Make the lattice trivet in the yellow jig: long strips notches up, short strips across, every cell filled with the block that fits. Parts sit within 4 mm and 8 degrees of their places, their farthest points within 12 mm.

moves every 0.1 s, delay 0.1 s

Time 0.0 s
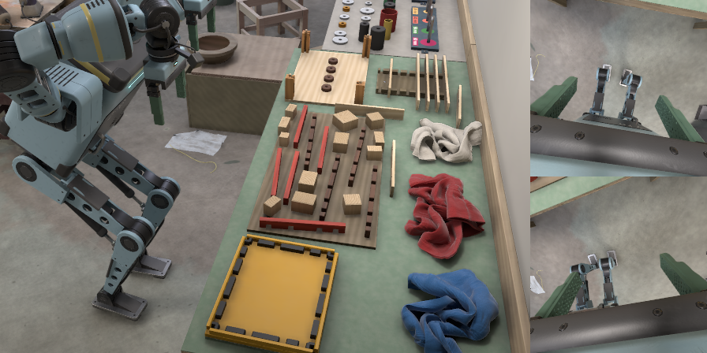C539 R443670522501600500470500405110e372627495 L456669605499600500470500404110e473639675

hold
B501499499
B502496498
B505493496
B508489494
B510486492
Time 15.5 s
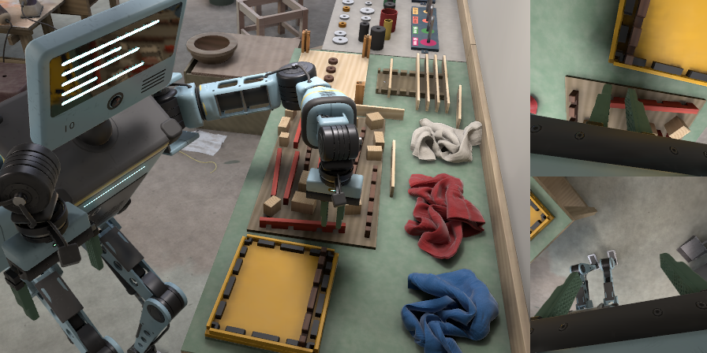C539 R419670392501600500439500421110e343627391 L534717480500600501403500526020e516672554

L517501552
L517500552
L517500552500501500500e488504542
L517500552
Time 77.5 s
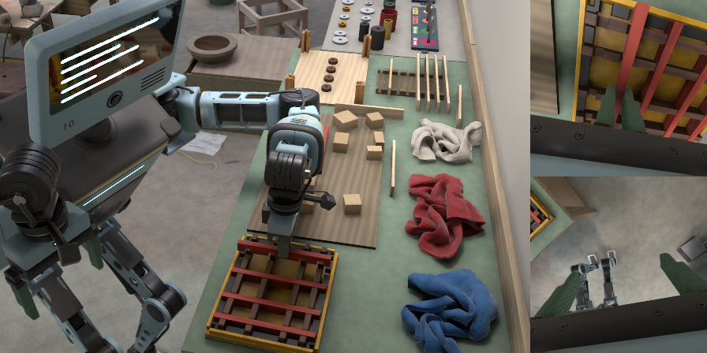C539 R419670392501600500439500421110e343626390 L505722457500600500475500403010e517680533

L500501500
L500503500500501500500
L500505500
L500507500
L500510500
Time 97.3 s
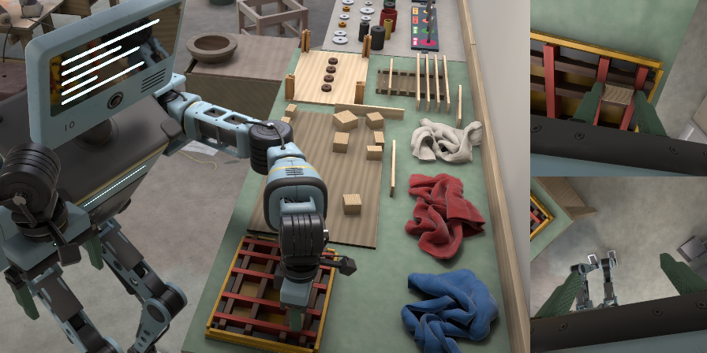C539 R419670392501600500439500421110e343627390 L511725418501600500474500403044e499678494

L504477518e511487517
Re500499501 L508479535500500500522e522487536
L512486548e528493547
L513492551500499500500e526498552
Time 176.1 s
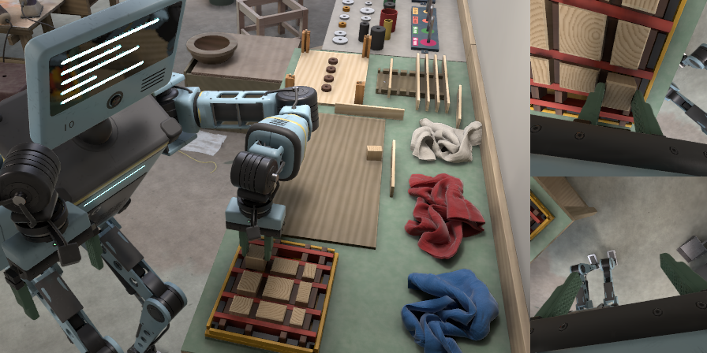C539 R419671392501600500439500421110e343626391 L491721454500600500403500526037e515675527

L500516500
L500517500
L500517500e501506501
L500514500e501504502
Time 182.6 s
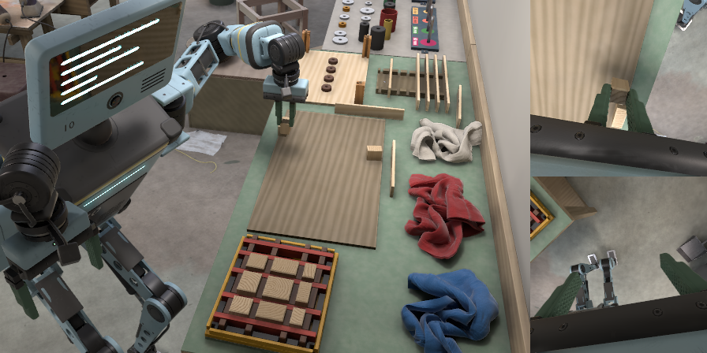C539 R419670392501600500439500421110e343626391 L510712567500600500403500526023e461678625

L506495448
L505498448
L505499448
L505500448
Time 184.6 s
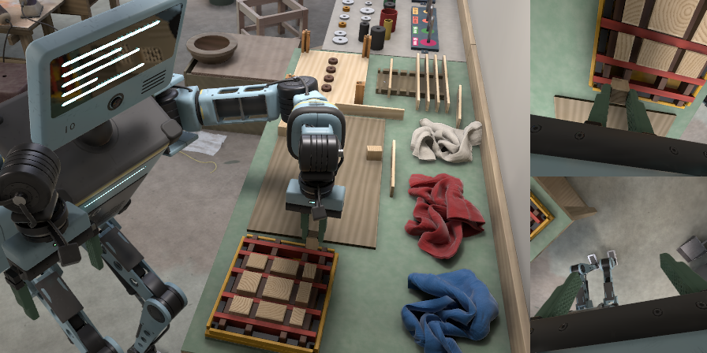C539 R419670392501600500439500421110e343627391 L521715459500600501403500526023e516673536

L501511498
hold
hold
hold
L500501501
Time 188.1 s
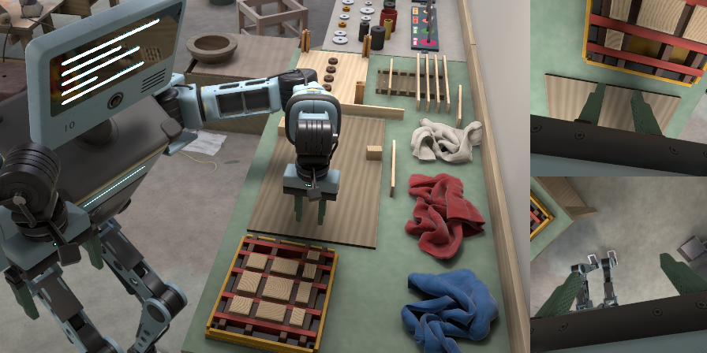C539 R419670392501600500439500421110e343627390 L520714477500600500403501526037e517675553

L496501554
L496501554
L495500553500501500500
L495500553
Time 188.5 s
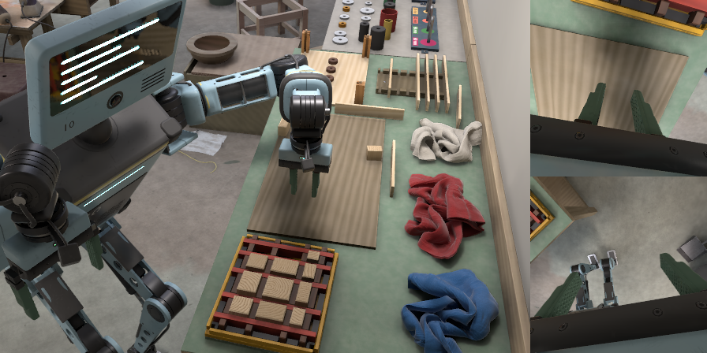C539 R419671392501600500439500421110e343627390 L518714500500600500403500526037e512678575

L496500553
L496501553
L496501553
L496500553
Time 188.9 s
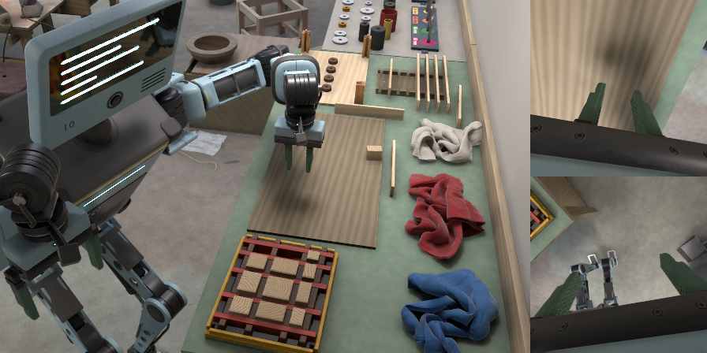C539 R419671392501600500439500421110e343627390 L516714523500600499404501526037e502682596

L496500553
L496500553
L495501553e460512531
L495501554e459514527
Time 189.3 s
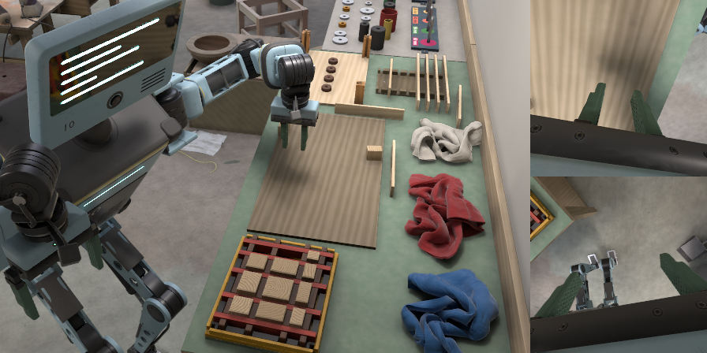C539 R419670392501600500439500421110e343627390 L514714546500600499404500526037e485685613

Re500499501 L496501554e456508524
L496501553e453498522
L495503552e452488518
L496506551501501500500e449481516
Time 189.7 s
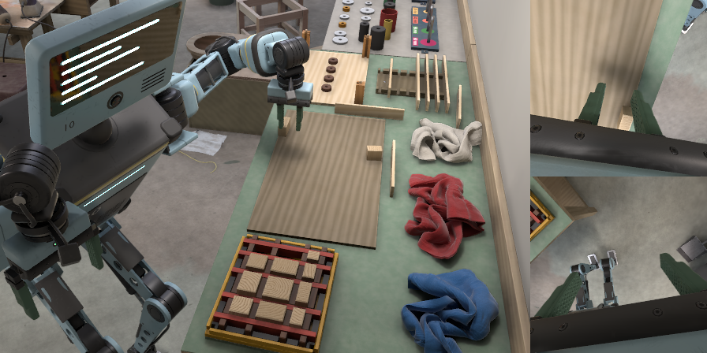C539 R419670392501600500439500421110e343626391 L513715569500600499404500526037e466688624

L497512547e454475510
L497516539e462475505
L498518526e475483502
L500516513
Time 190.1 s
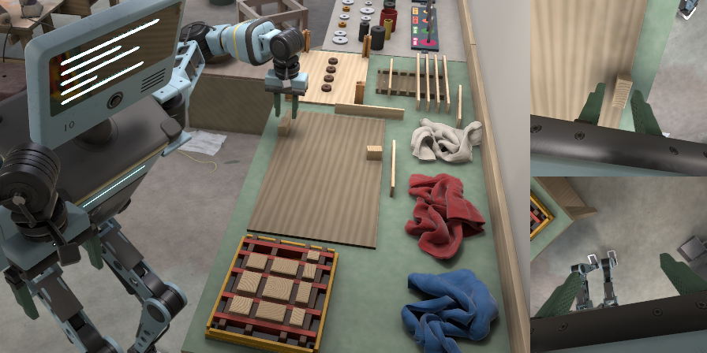C539 R419670392501600500439500421110e343627391 L511719589500600500404500527037e446679629

L501510504
hold
hold
hold
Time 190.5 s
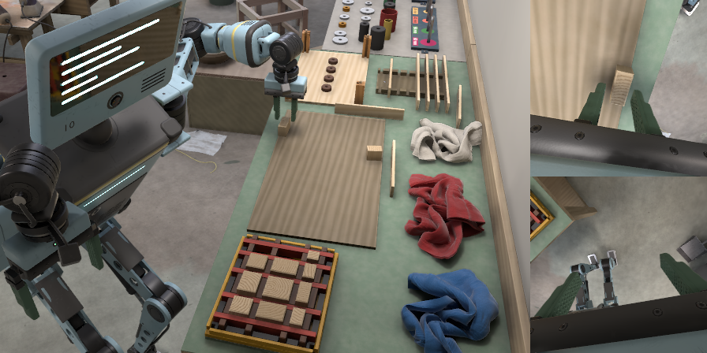C539 R419671392501600500439500421110e343626391 L511724593500600500404500527037e443677629

L499507500
L498513500
L498512500
L499508500500500500463
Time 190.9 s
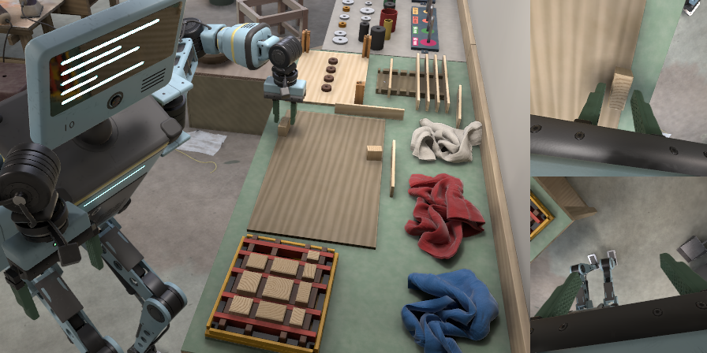C539 R419671392501600500439500421110e343626391 L510727593500600500404500527037e442677629

L499505500
hold
hold
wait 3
L500496500
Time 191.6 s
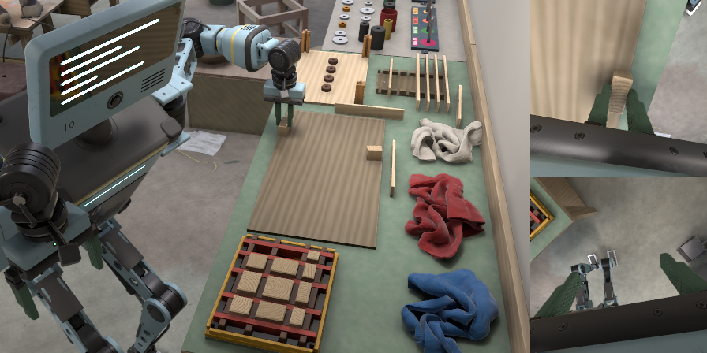C539 R419671392501600500439500421110e343626391 L510729593500600500404500527023e442677629

L500489500
L500479500
L500471497500499500500e506499499
L499467484500495500500e512491497
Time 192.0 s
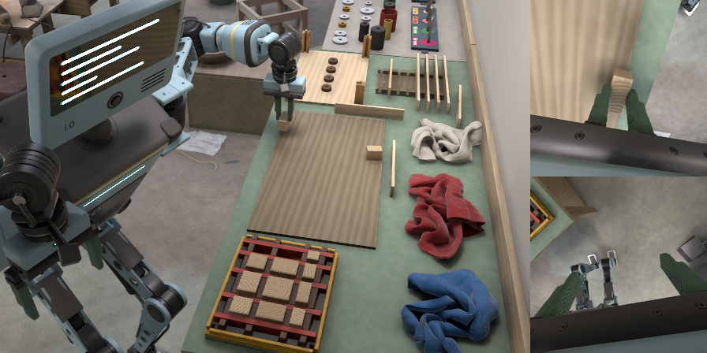C539 R419671392501600500439500421110e343626391 L510722592500600500404500527023e442677629

L499469470500489500500e518483495
L499478457500485500500
L500489450499483500500
L500496448499482501500
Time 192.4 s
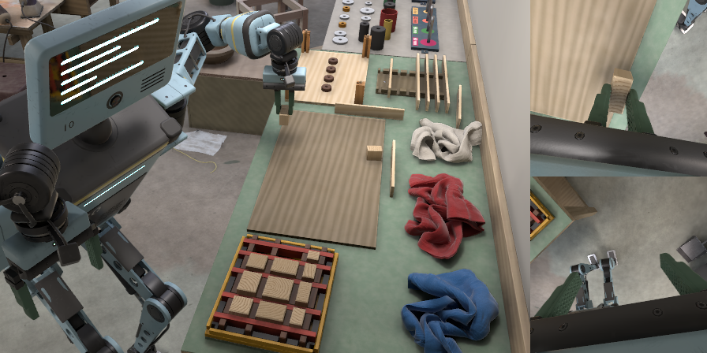C539 R419670392501600500439500421110e343626391 L510711578501600500401501510023e450672627

L500498448499482501500
L500499447500481500500
L500500447500481500500e555519478
L499500447499481500500e559528470
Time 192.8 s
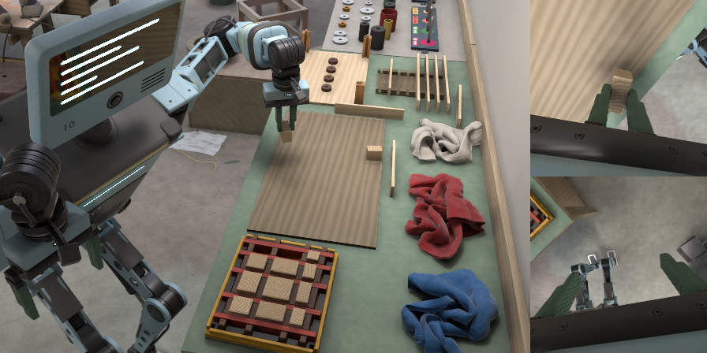C539 R419671392501600500439500421110e343626391 L510710552500600501402500480023e475676618

L500500448499481500500
L500500447499481500500
L500500446500481501500e553525446
L500500446500481501500e542510448
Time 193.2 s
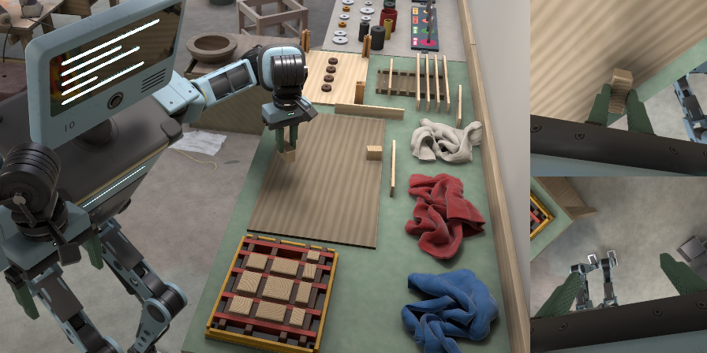C539 R419670392501600500439500421110e343627391 L509710533500600500410500457023e494687605

L499499447500481500500e534502449
L499500447499481500500e528498449
L499500447499482500500e522490453
L499500447499482500500e517481455
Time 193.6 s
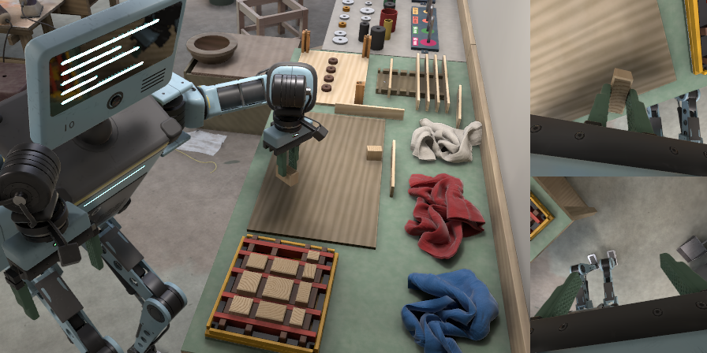C539 R419671392501600500439500421110e343626391 L509710510500600500425500434023e510689582

L499499447499481500500e512473458
Re499498499 L499500447499481500500e509471458
L500500447499482500500e506472457
L500503447499482500500e505482454
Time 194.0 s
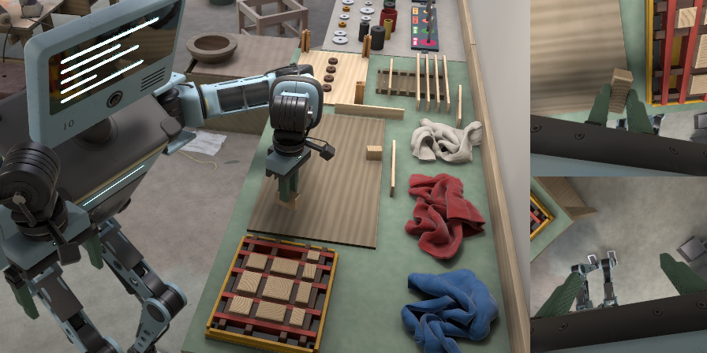C539 R419670392501600500439500421110e343626391 L508710487500600501446500416023e516679562

L500504448499482500500e503491453
L499509453499483500500e500497456
L500514460499486500500
L500517476499491500500
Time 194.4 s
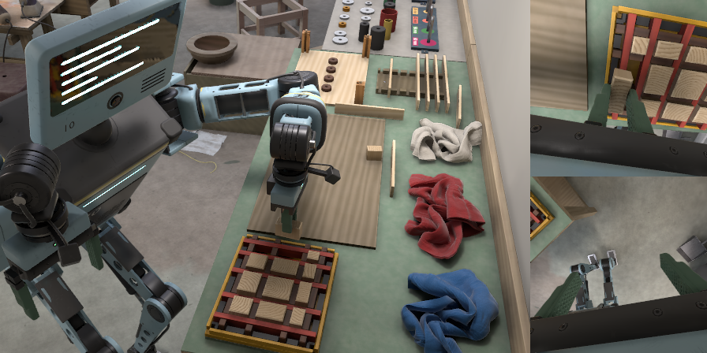C539 R419670392501600500439500421110e343627391 L508713466500600501469501405023e517673542

L500517490
L500510498
hold
L500500501
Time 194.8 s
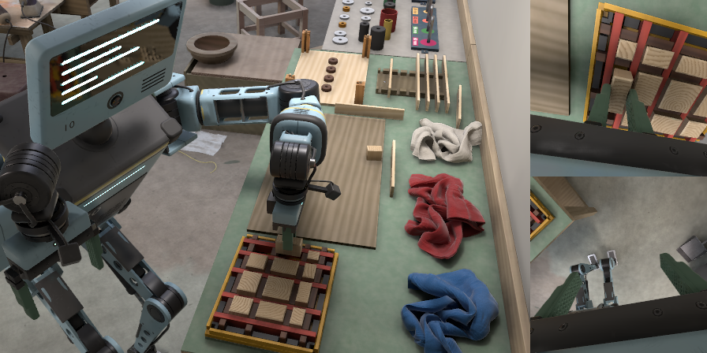C539 R419670392501600500439500421110e343627391 L508719461501600500474500403023e517676537

hold
hold
L501502500501500500500
L501503501
L500505501
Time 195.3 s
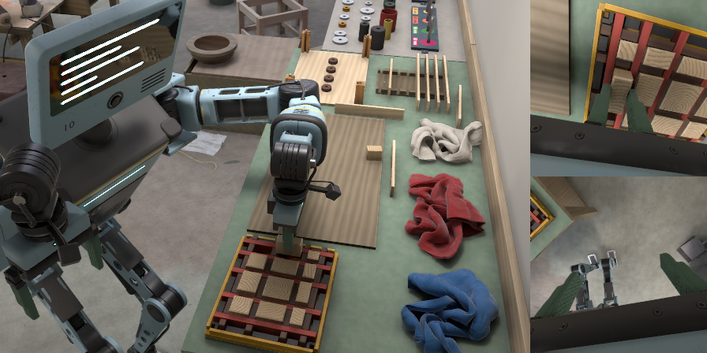C539 R419670392501600500439500421110e343627391 L509719462501600501474501403023e517676537

L500508501
L500512500
L501514499
L501515500
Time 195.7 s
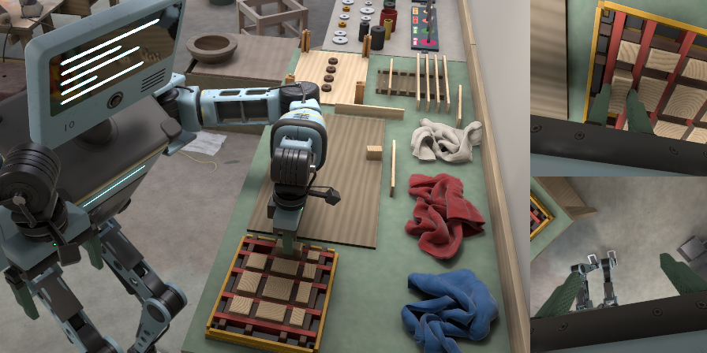C539 R419670392501600500439500421110e343627391 L508723462500600501474501403023e517678537

L500517500
L500516500
L500513500
L500507500
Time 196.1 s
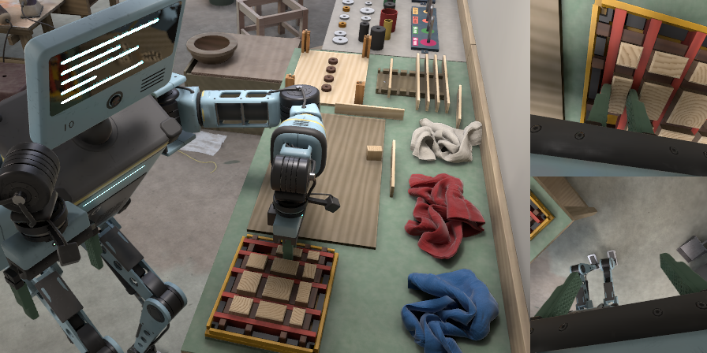C539 R419670392501600500439500421110e343627391 L509727462501600501474501403023e517681537

L500502500
L500500500
hold
hold
L500500500500500500510
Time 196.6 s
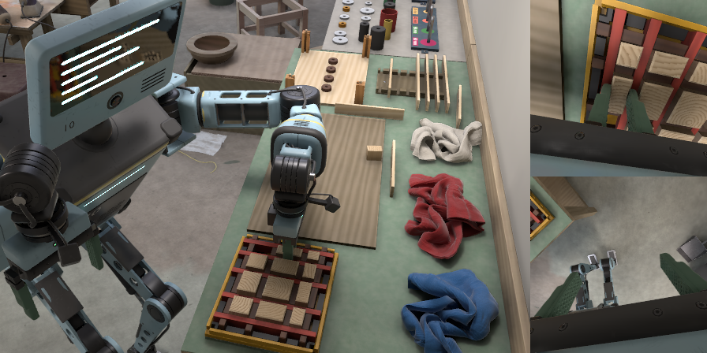C539 R419671392501600500439500421110e343627391 L509727462501600501474501403023e517681537

L500500500500500500505
hold
L500500500
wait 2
L500496500
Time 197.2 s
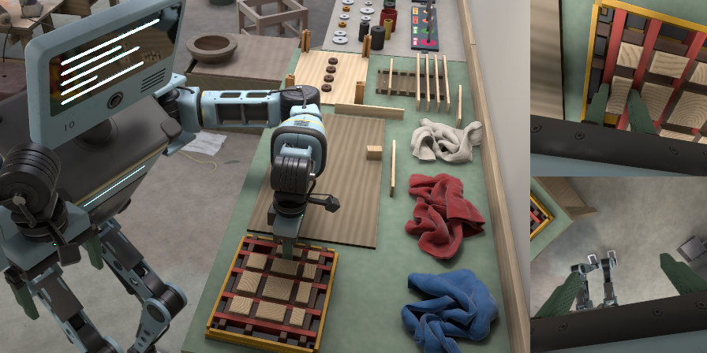C539 R419670392501600500439500421110e343627391 L509727462501600501474501403028e517681537

L500491500e499491499
L500485500
L501480503
L510478516500499500500
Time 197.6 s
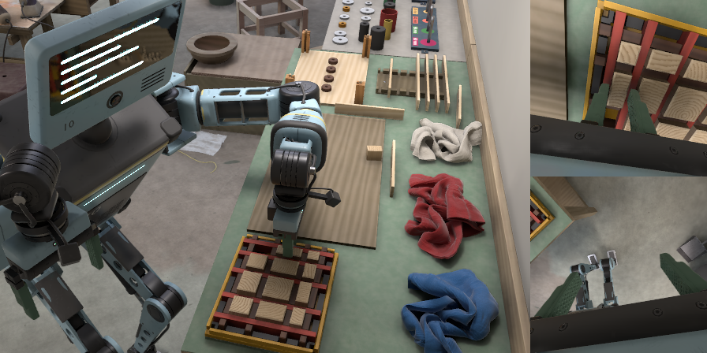C539 R419671392501600500439500421110e343626391 L509721462501600501474501403028e517677538

L520479532500498500509
L527486542500497501500
L529493545500497501500
L529498546500497500500e497501543
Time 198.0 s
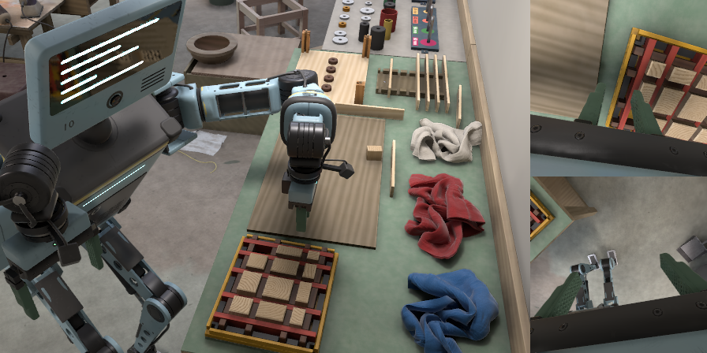C539 R419670392501600500439500421110e343626390 L518715476500600501478501403037e517676548

L529499547
L529500546500498500500
L530500546500497500500
L530501547501497500500
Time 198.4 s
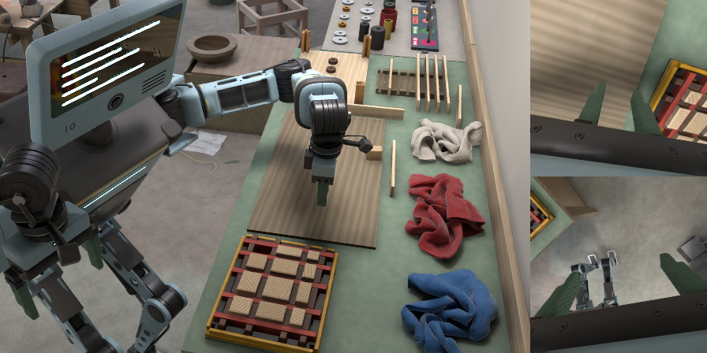C539 R419670392501600500439500421110e343627391 L532715498500600500482500402037e514678571

L529500546501497500500e489502531
L529500546500497500500e488501529
L529500546500497500500e488502527
L529501546500497500500
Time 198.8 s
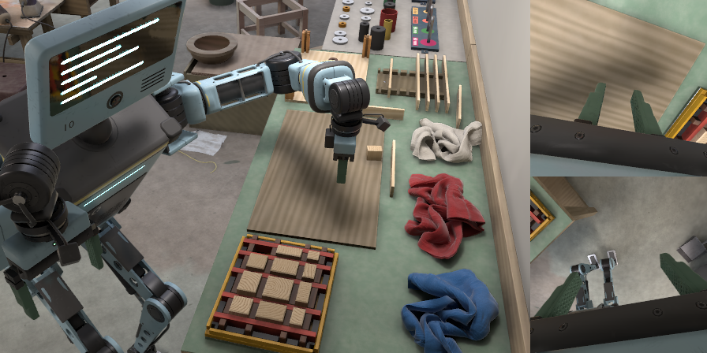C539 R419670392501600500439500421110e343626391 L543714516500600500485500401037e510679581

L530500546500497499500
L530500547500497499500
L529501546500497500500
L529503545
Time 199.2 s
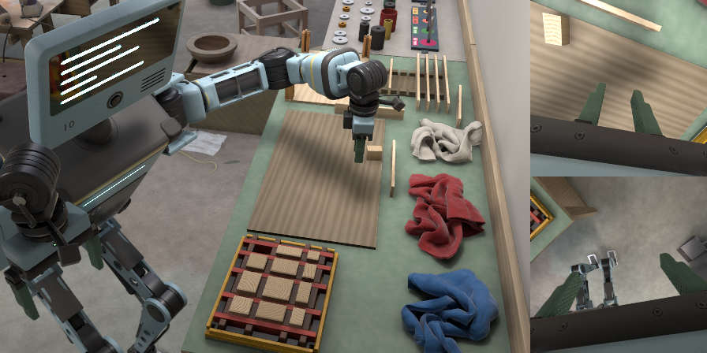C539 R419671392501600500439500421110e343626391 L556715536500600500490500401037e506681589

L528506544500498500500
L526511541500497499500
L523516535501497499500
L515518523
